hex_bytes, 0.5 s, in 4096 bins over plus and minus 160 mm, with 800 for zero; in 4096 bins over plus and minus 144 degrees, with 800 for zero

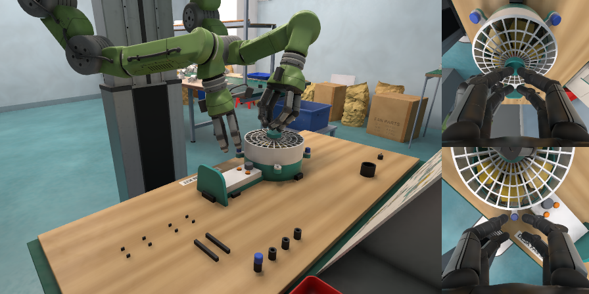R 25 265 696, 26 97 -1, -5 0 -100, 22, tips 18 -19 146, 18 19 146, -18 19 146, -18 -19 146. L 131 210 685, -30 91 -28, 67 -1 -74, 4, tips 18 10 147, 18 -10 146, -18 -10 146, -18 10 147. Base. Camera 351, -1 37 93, 100 2 0

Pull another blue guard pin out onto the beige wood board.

7E27F5876800800800D41800800800800800800800800800800800800800800800800800800EEB80D8047FC800800800800800800800800800800800800
